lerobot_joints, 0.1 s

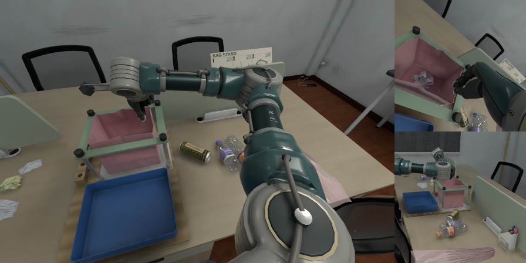R joints 87 63 -79 112 53 -95 83, 553 -292 1024, 1 -2 -100, 79 -62 2, 0, tips 15 37 126, 24 47 125, 8 49 126, -10 43 56, -22 42 51. Torso joints 680. Base. Head -50 45. Camera 105 -67 1403, 45 -54 -71, -76 -64 0
{"j1.pos": 87.0, "j2.pos": 62.6, "j3.pos": -79.5, "j4.pos": 111.6, "j5.pos": 53.0, "j6.pos": -94.7, "j7.pos": 82.6, "grip.pos": 0, "thumb_x.pos": 14.9, "thumb_y.pos": 36.5, "thumb_z.pos": 126.1, "index_x.pos": 23.5, "index_y.pos": 47.3, "index_z.pos": 124.5, "middle_x.pos": 8.1, "middle_y.pos": 48.6, "middle_z.pos": 125.9, "ring_x.pos": -9.6, "ring_y.pos": 42.8, "ring_z.pos": 56.0, "little_x.pos": -21.7, "little_y.pos": 41.6, "little_z.pos": 51.2, "t1.pos": 679.6, "forward.pos": 0.0, "left.pos": 0.0, "turn_left.pos": 0.0, "pan.pos": -49.9, "tilt.pos": 45.0}

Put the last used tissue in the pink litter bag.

{"j1.pos": 86.5, "j2.pos": 61.7, "j3.pos": -79.0, "j4.pos": 108.3, "j5.pos": 54.0, "j6.pos": -87.4, "j7.pos": 72.7, "grip.pos": 0, "thumb_x.pos": 17.3, "thumb_y.pos": 61.5, "thumb_z.pos": 116.7, "index_x.pos": 20.5, "index_y.pos": 38.8, "index_z.pos": 120.6, "middle_x.pos": 5.5, "middle_y.pos": 38.4, "middle_z.pos": 120.4, "ring_x.pos": -9.7, "ring_y.pos": 42.4, "ring_z.pos": 56.2, "little_x.pos": -21.3, "little_y.pos": 41.5, "little_z.pos": 51.3, "t1.pos": 679.6, "forward.pos": 0.0, "left.pos": -0.1, "turn_left.pos": 0.0, "pan.pos": -49.8, "tilt.pos": 45.0}
